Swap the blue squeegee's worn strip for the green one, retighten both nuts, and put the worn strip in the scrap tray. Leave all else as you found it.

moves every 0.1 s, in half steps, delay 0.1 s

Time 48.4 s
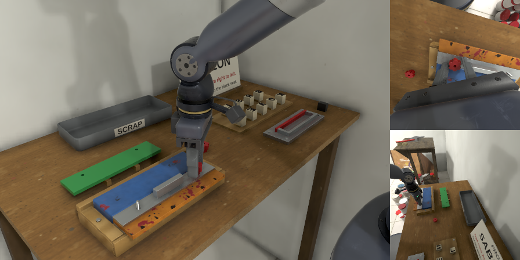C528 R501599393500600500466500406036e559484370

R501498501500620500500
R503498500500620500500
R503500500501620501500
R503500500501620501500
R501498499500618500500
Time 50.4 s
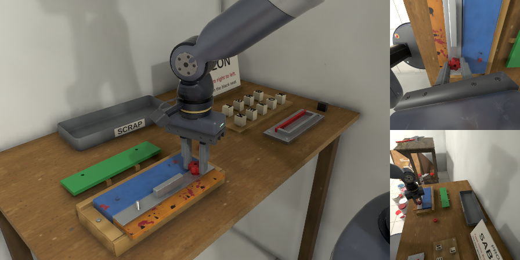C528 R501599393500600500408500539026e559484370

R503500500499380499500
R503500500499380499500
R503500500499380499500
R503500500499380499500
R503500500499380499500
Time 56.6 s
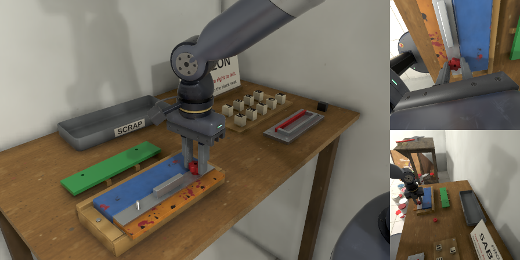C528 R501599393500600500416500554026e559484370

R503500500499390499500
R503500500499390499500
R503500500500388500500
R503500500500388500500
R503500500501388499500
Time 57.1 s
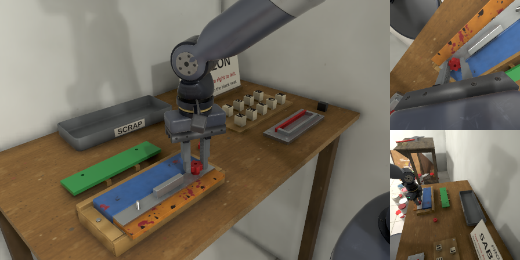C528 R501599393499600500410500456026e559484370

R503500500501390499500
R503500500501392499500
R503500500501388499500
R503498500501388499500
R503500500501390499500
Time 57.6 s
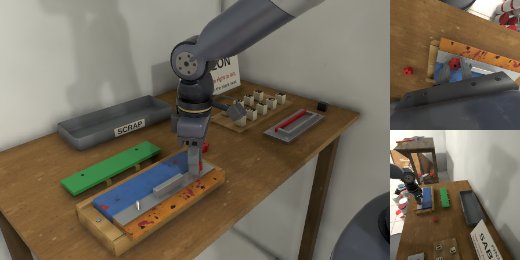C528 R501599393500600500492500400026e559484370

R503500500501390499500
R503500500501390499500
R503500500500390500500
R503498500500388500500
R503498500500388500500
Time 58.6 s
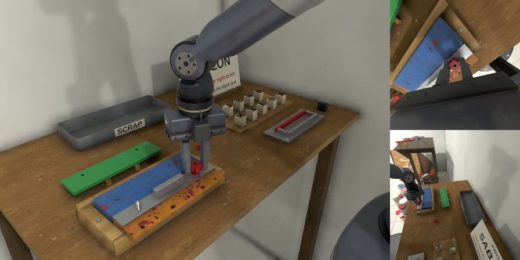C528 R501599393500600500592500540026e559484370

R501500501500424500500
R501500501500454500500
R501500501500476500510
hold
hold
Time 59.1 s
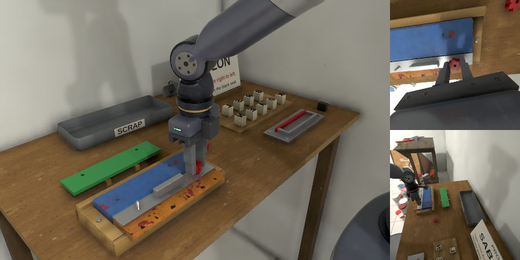C528 R501598393500600500555500584027e559484370

R503498500
hold
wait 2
R501498499500550500500
R501498499500598500500
R501500501501616501500
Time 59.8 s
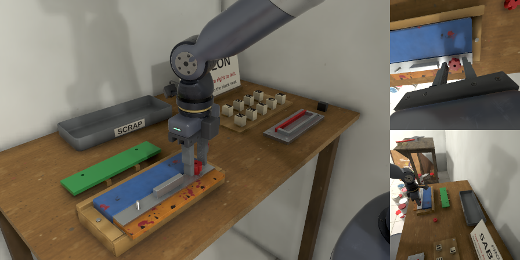C528 R501598393500600500566500575036e559484370

R501500501501620501500
R503498500500620500500
R503498500500620500500
R501498501500620500500
R501500501500620500500
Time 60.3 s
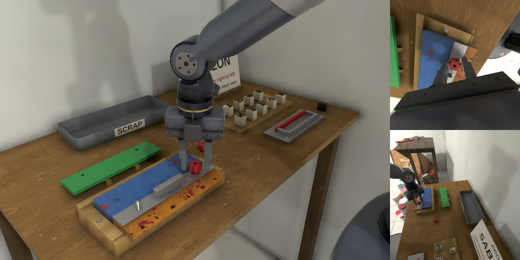C528 R501598393500600500597500475036e559484370

R503500500500620500500
R501500499501618501500
R501498499501618501500
R501498501500618500500
R501498501500618500500
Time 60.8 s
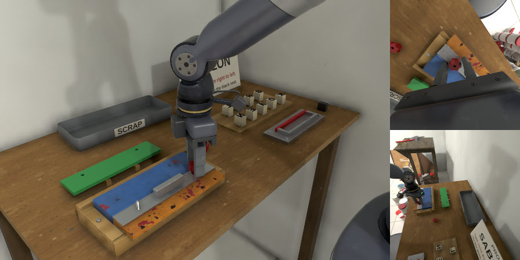C528 R501599393500600500520500402036e559484370

R503500500500622500500
R503500500500622500500
R503498500500620500500
R501498499501620501500
R501498499501620501500
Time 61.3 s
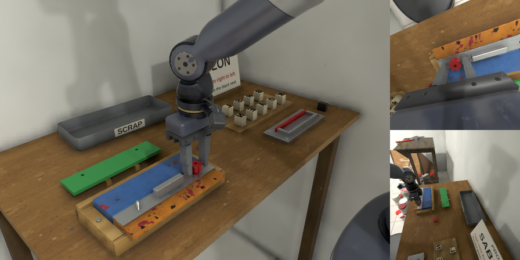C528 R501599393501600500421501439036e559484370

R501500501501618501500
R501498501500618500500
R503498500499618501500
R503498500501618501500
R503500500501602501500
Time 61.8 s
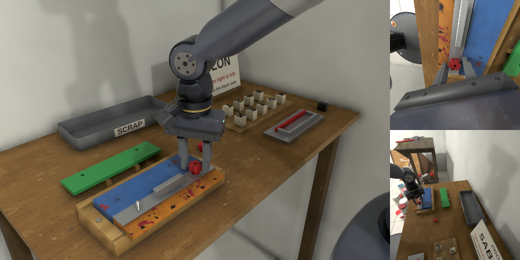C528 R501598393500600500410500543036e559484370

R500500500500580500500
R501498501500550500500
R503498500500526500483
hold
R503500500500502500500
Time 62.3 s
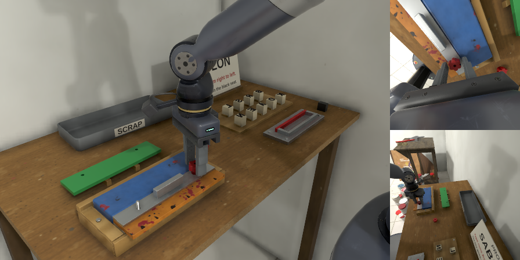C528 R501598393500600500453500588034e559484370

hold
R501500501500492500500
R501500501500450500500
R501498501500406500490
R500498500500386500500
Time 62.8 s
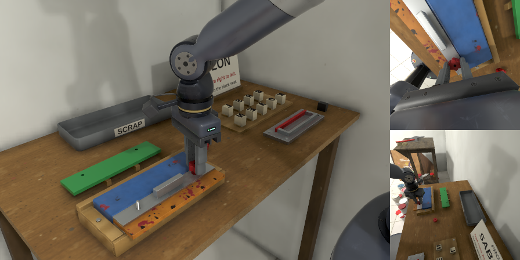C528 R501598393500600500441500581026e559484370

R501500499500380500500
R503500500500380500500
R503500500499382499500
R503498500499382499500
R503498500499378499500
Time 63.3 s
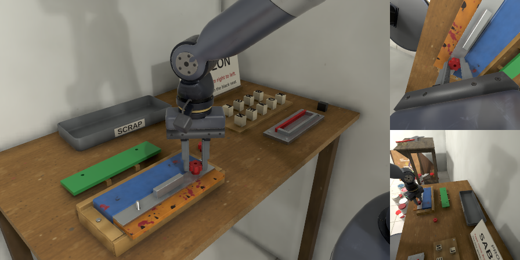C528 R501598393500600500401500485026e559484370

R503498500499380499500
R503498500499380499500
R503498500500380500500
R503500500500380500500
R503498500501380499500
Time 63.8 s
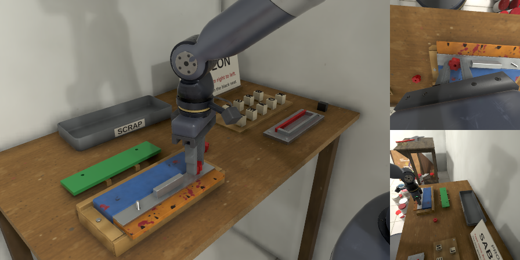C528 R501598393499600500470500405026e559484370

R503498500501380499500
R503498500500378500500
R504498502500382500500
R504498502501382499500
R503500503501380499500
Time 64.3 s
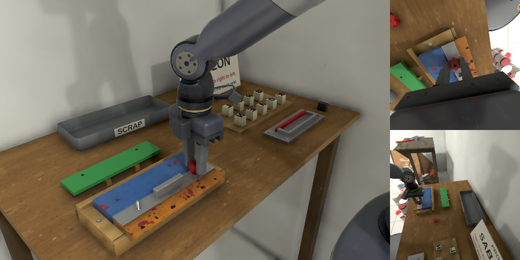C528 R501598393499600500572500431026e560484370

R503500503501380499500
R501498501500380500500
R501498501501380499500
R501498501501384499500
R501498501500400500500
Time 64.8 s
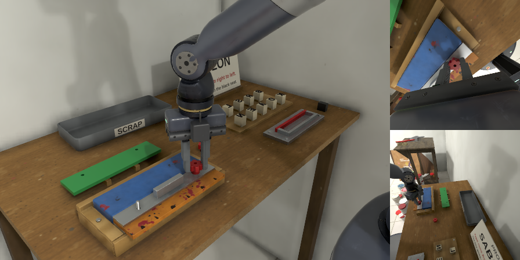C528 R501598393500600500594500535026e559484370

R501500501500420500500
R501500501501450499500
R501500501500474500510
R501500501500490500500
hold
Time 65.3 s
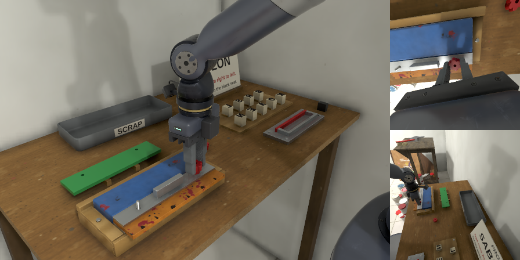C528 R501598393500600499555501583030e559484370

hold
hold
R503498500
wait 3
R503498500500550500500
R501498499500600500500
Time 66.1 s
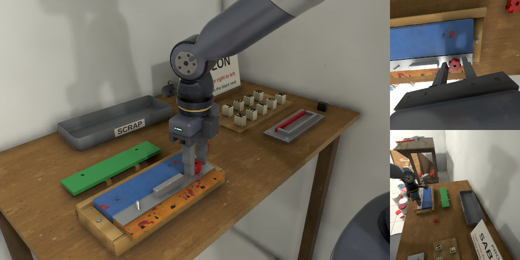C528 R501598393500600500554500584036e559484370

R501500499500618500500
R501500501501618501500
R501498501501618501500
R503498500500620500500
R503498500500620500500
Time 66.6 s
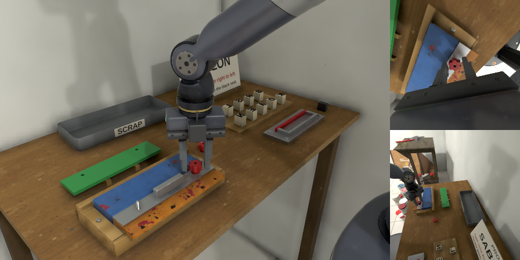C528 R501598393500600500600500498036e559484370

R501500501500618500500
R500500500500618500500
R501498499500620500500
R503498500500620500500
R503498500500620500500
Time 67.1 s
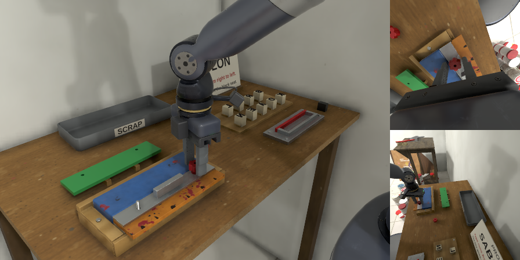C528 R501598393500600500542500409036e559484370

R503500500500620500500
R503500500501618501500
R501500501501620501500
R501498501500620500500
R503498500500620500500
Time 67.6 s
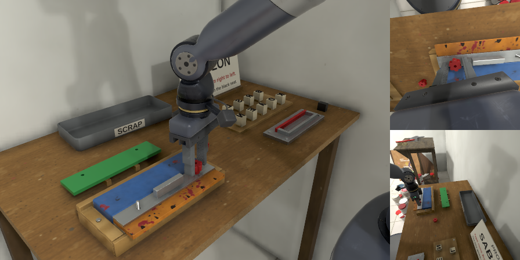C528 R501598393500600500437500422036e559484370

R503498500500620500500
R501498499501620501500
R500500500501620501500
R503500500501620501500
R503498500500618500500
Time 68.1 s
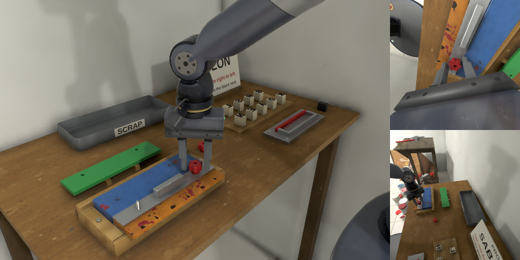C528 R501598393500600500403500523036e559484370

R503498500499602501500
R501498501499580501500
R501498501500550500500
R500498500500526500483
R501500499
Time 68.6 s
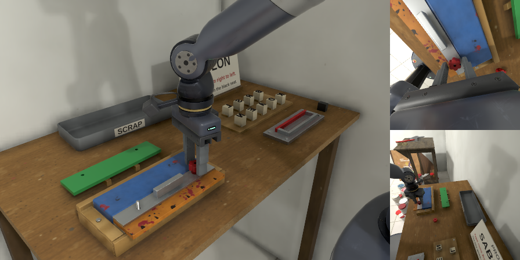C528 R501598393500600499451501587036e559484370

hold
hold
R503500500500492500500
R503500500500454500500
R503500500500412500490
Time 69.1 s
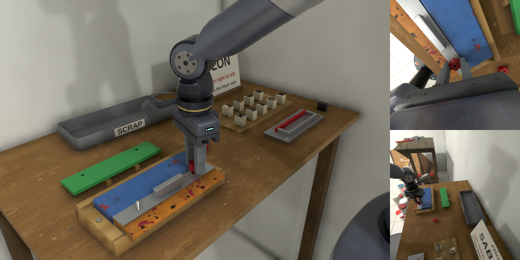C528 R501598393500600499453501588026e559484370

R503500500500390500500
R503500500500388500500
R503500500500388500500
R503500500500388500500
R503500500500386500500
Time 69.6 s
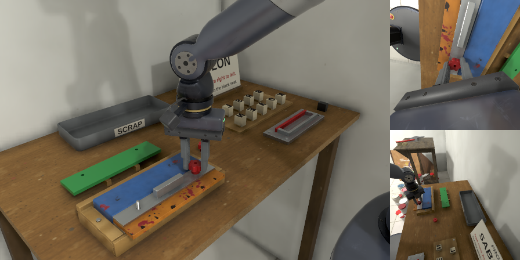C528 R501598393500600500401500514026e559484370

R503498500500388500500
R503500500500388500500
R503500500500388500500
R503500500500388500500
R503500500500388500500
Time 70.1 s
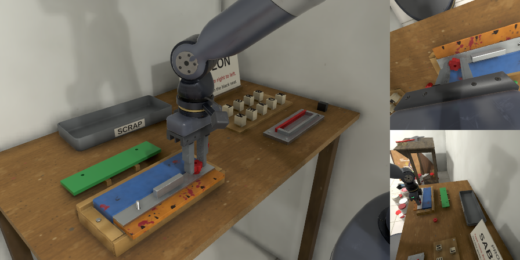C528 R501598393500600500439500421026e560484370

R503500500501388499500
R503498500501388499500
R503500500500388500500
R503500500500388500500
R503500500501386499500
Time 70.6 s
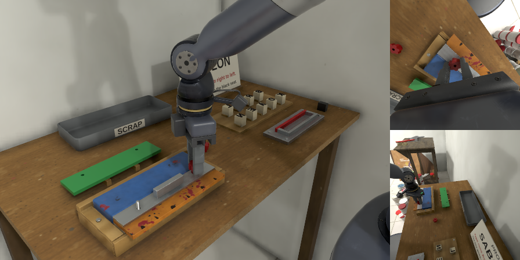C528 R501598393499600500538500408026e560484370

R503500500501386499500
R503500500500386500500
R503498500500386500500
R503500500500388500500
R503500500500390500500
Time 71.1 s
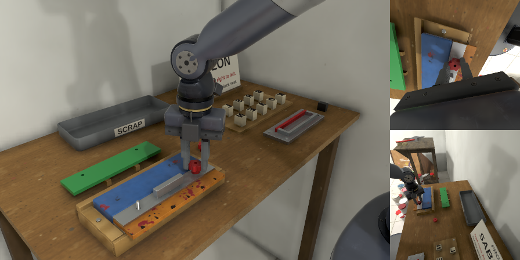C528 R501598393500600500599500488026e560484370

R503500500500404500500
R503500500500426500500
R501500501500452500500
R503498500500476500500
R503496500500490500500
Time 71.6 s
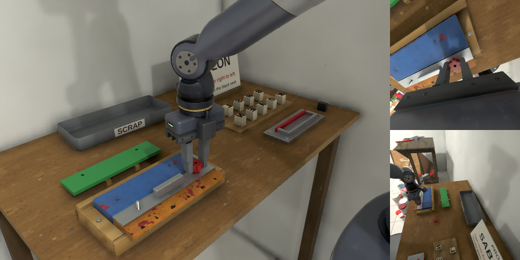C528 R501598393500600500580500560026e560484370

R503492500
R501490501
R501490501
hold
hold
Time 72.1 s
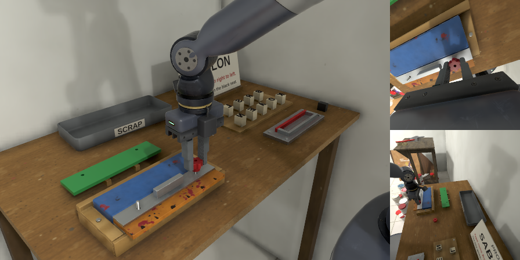C528 R501597393500600500577500564026e560483370

hold
R503480500
R504464502500504500500
R511464512500518500500
R519478526500536500500
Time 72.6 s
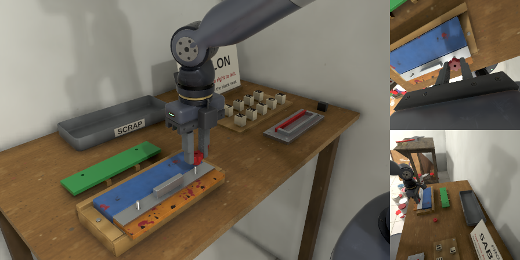C528 R502592393500600500579500562026e563482369

R533490543500564500500
R545498559500588500500
R553502571500604500500
R556504574501610499500
R553504571501606499500
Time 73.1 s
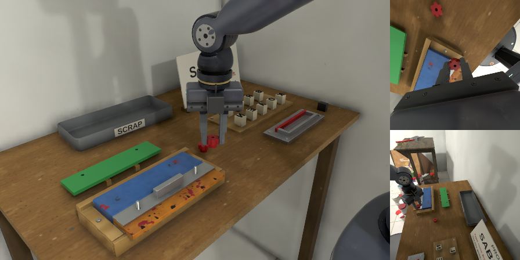C528 R512590407499600499600500493026e568481372

R548508565501596499500
R538526549501574499500
R529544536500554500500
R515560519500530500500
R507570507
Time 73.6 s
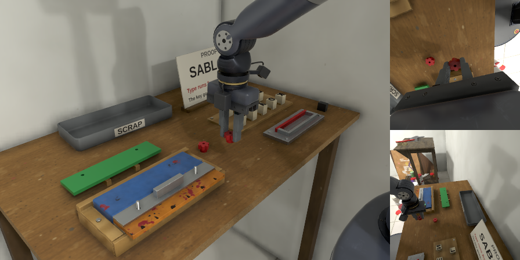C528 R522598421500600499571500429026e569482380

R503560500
R501546499501500501500
R501530499
R501522499500500500514
hold
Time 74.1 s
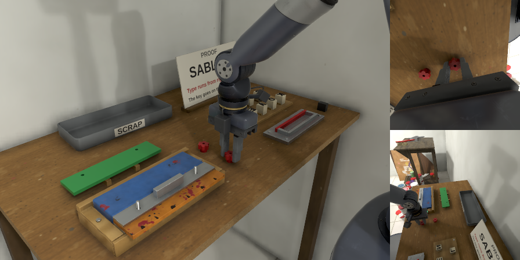C528 R522611422500600500569500428026e563488386

hold
hold
hold
hold
R503480500
R501458501
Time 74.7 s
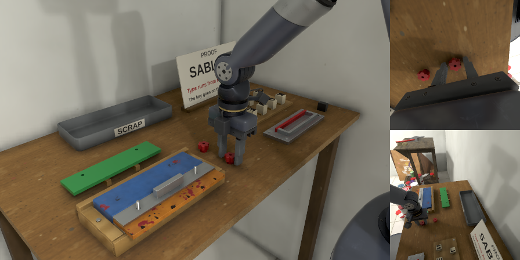C528 R522611421500600500569500428040e562488387

R499434499
R497420494
R489426483
R477446470500500500497
R462468451
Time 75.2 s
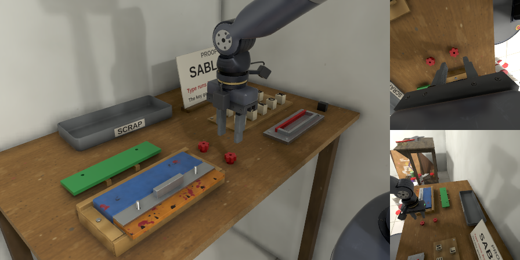C528 R520594419500600500569500428040e570482380

R451484436500498500497
R441496426
R436500421500498500497
R434500416
R436500418499498501500
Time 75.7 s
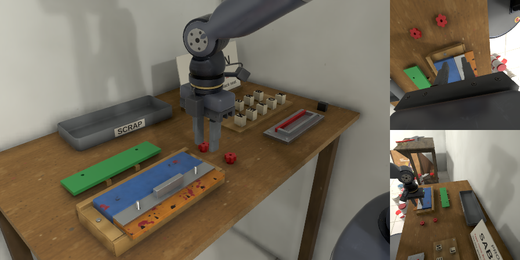C528 R505591401501600501570500429033e566482372

R440500422
R444502429499498501500
R455504441
R467510457499498501497
R481524474
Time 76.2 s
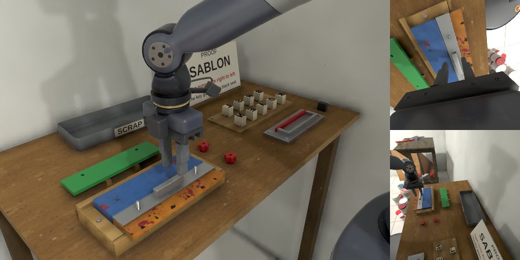C528 R490592382500600500571500430032e557485365

R492538488
R499534496500500500500
R503524500
R503512500
hold
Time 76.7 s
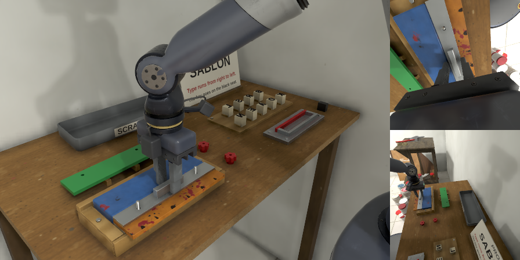C528 R488600379500600500572500430030e551488365

hold
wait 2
R501498501500500500492
hold
R504498502
hold
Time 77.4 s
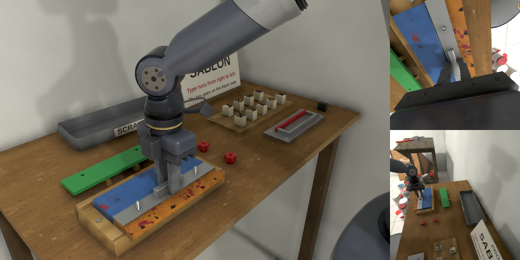C528 R488600379500600500572500430022e551488365

R503498500500500500485
hold
hold
hold
R501488501
R501472501
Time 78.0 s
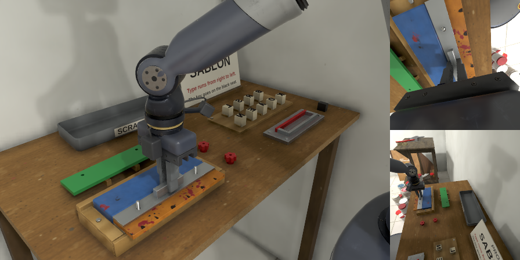C528 R488600379500600500572500430011e551488365

R500460503
R496460507
R483472519
R468488533
R462498539
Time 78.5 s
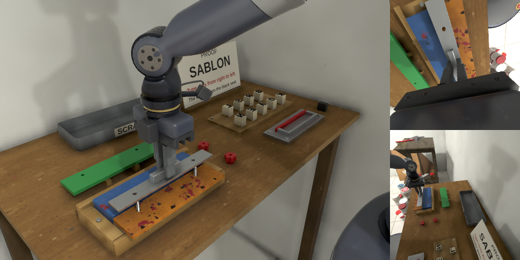C528 R486592381500600500572500430011e553486365

R465502539
R475512529
R487526515
R497530506
R500522503
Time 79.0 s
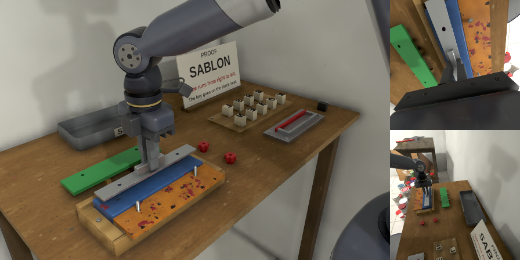C528 R478595389501600500572499430011e546492369

R503512500500500500517
R503504500
hold
hold
hold
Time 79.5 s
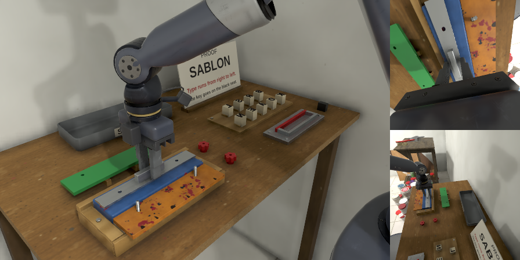C528 R478599390501600500572500430028e544494370

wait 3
R503480500
R501462499500500503500
R503456497501500504500
R507464496507500507500
R512478492515500516500
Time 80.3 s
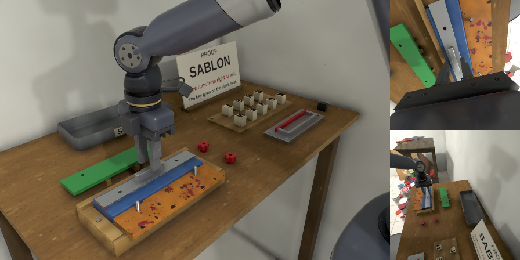C528 R478593389499600500572501430028e548491369

R515492486523500522500
R517500483530500529500
R522504482534500536500
R522502482534500536500
R519502482530500532500
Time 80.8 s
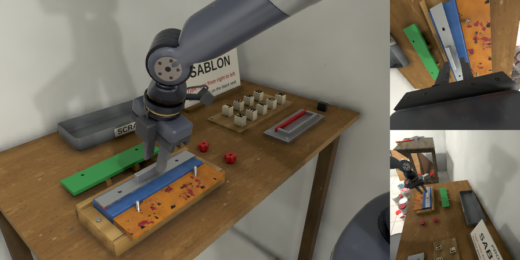C528 R482591386477594523568533434028e559483361

R516502485526500528500
R516502485525500526500
R516500485525500526500
R516500488523500525500
R516500488525500526500
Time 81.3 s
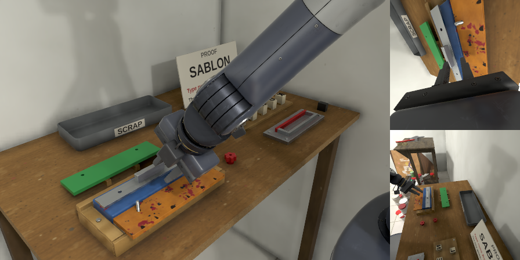C528 R486592381454576545555565447028e564480354

R517500483529500530500
R520498478534500536500
R525498474536500541500
R525498474536500541500
R526498475536500538500
